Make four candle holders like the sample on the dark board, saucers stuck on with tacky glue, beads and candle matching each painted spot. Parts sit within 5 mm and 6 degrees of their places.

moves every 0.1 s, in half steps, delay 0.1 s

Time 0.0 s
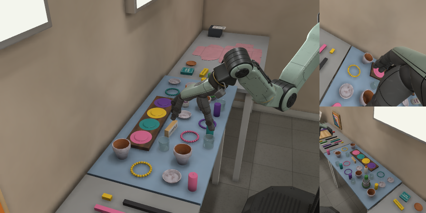C531 R527644463500600500414500551115t519487648i527625649m505626650r484626645e610638494

hold
B504500505
B513500517
B523501528
R496502501 B525501531
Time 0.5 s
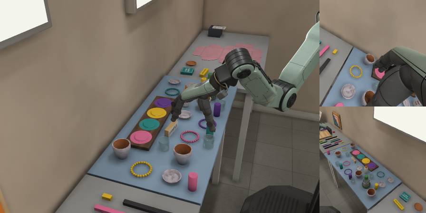C531 R527644458500600500412500547115t519487648i527625649m505626650r484626645e608638493

B518500521
R500500500
hold
hold
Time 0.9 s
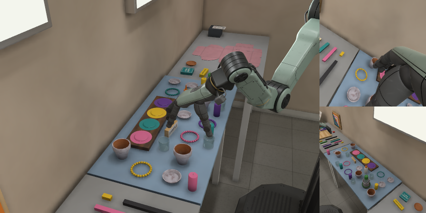C531 R525645454500600500410500544115t519487648i527625649m505626650r484626645e605638492

hold
hold
hold
hold
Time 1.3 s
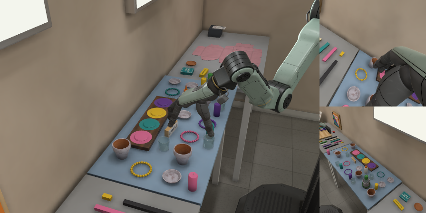C531 R525645454500600500410500544115t519487648i527625649m505626650r484626645e605638492

hold
hold
Ri501500500r500494501
Ri502500500m501500500r500468498
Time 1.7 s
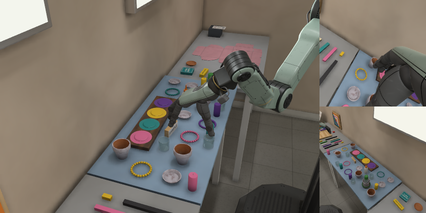C531 R525644454500600500410500544115t519487648i527625649m505626650r484625646e605638492

Ri503500500m502500500r501430472
Rm503500500r502431442
Rr505460441
Rr503489464
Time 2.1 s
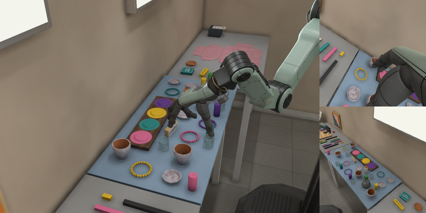C531 R525644454500600500410500544115t519487647i530625649m508626650r487549594e605638492

hold
Rr500500494
R500506508502500498500t500503501i500496501m500497500
R500524529509498496500t500502501i500497501m500499500
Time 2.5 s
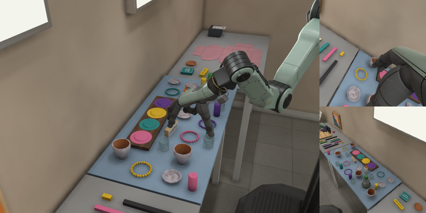C531 R525645455500600501410500544115t519487648i530624649m508625650r486549580e605638492

R498546549518498492500t500511503i500493502m500495501r500500498
R496566565527496488500t500501500i500498500m500498500r500499500
R496578573534494483500t500505501i500499500
R498584577541494480500t500511502i500496501m500495500r500500498
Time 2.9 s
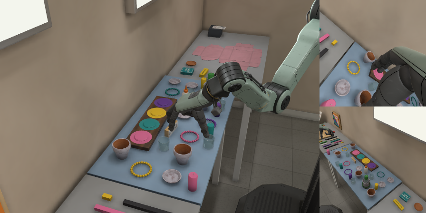C531 R525659469510597520409500541108t520493649i530619650m508622650r486548579e606643498

R496586573545494481500t500499500i500501500m500499500r500501500
R497590569545494483500r500500501
R498592565542494485500
R498596557538494486500
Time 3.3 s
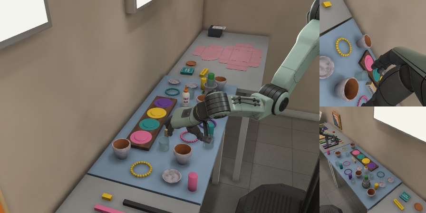C531 R525678486521583552407500537108t520493649i530620651m508620650r486548580e608647501

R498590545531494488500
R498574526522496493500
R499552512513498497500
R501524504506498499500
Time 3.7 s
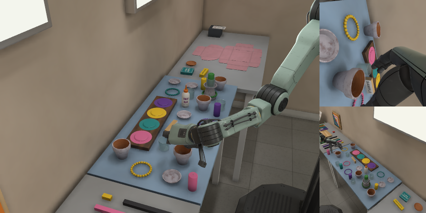C531 R524694494525570567406500535109t520492649i530620650m508620650r486548580e607647501

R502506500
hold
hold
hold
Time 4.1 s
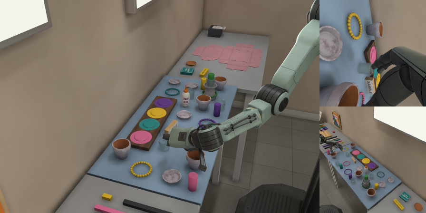C531 R525695494524569568406500534109t520492649i530620650m508620650r486548580e607647501

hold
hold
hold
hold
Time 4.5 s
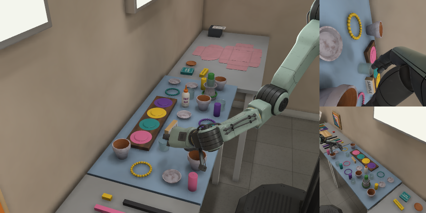C531 R525695494524569568406500534109t520492649i530620650m508620650r486548580e607647501

R502498498
R512492492500498500500
R524486483500494500500
R543490472500488500500
